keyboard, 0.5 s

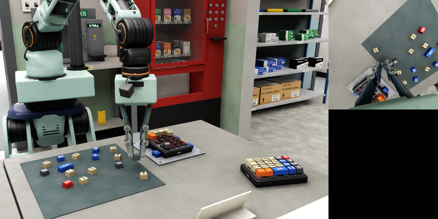R -67 330 773, -1 100 -1, -99 -1 -11, 15. Camera 385, 0 28 96, 100 0 0

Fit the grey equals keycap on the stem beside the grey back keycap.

> d61 r17 w57 e43 l1 x4
